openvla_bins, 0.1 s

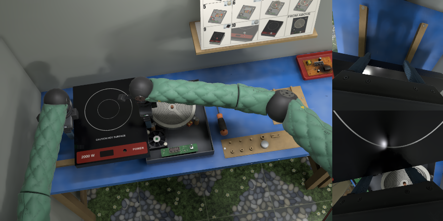R -76 17 1454, 6 45 89, -14 -88 46, 90. L -381 62 1445, 3 47 88, -14 -87 47, 90. Base. Camera 1415, -5 -46 -89

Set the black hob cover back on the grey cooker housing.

144 125 128 128 128 128 208 143 126 128 128 128 128 208 128 128 128
